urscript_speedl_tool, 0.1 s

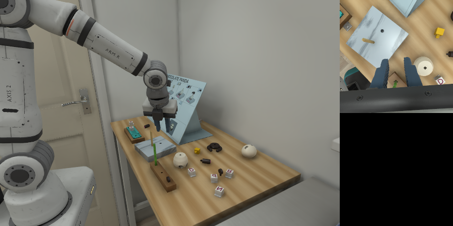R -40 292 669, 3 94 35, 97 5 -23, 26. Camera 430, -2 33 94, 100 5 0

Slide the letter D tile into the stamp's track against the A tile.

speedl(in_tool([-0.110, 0.142, 0.019, -0.46, 0.03, 1.11]), a=5)
rq_move(195)
